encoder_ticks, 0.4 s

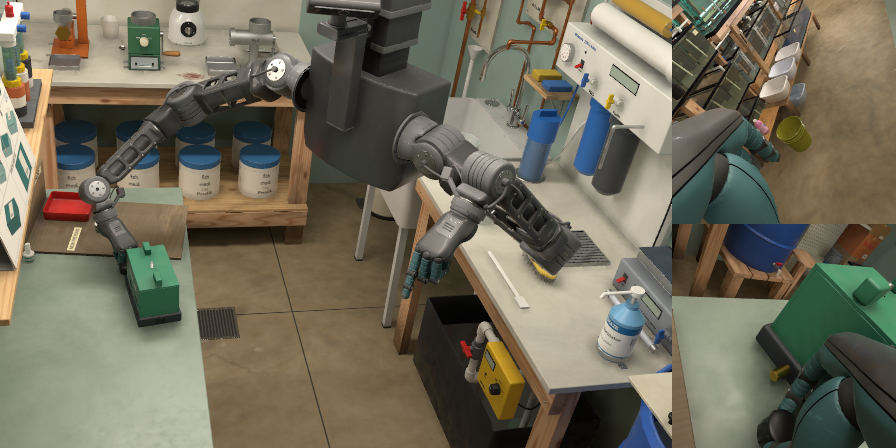R joints 32 59 -57 68 111 -67 -104, 442 -406 23, -1 -1 -100, -4 100 0, 14, tips 15 27 124, 15 68 125, 6 45 63, -10 43 56. L joints -11 72 50 117 80 -96 13, 407 499 503, 0 0 -100, -100 0 0, 72, tips 15 12 123, 16 -105 124, 6 -44 74, -10 -40 66. Torso joints 630. Base. Camera 1422 1078 1342, -66 -52 -54, -68 73 12
2410,2714,1400,2825,3314,1290,863,14,15,27,124,15,68,125,6,45,63,-10,43,56,1921,2867,2620,3385,2955,955,2198,72,15,12,123,16,-105,124,6,-44,74,-10,-40,66,630,0,0,2048

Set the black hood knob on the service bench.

2408,2711,1399,2821,3311,1293,859,0,16,39,121,16,57,122,6,45,63,-10,43,56,1921,2867,2620,3384,2955,955,2198,72,15,12,123,16,-106,124,6,-44,74,-10,-40,67,630,0,0,2048
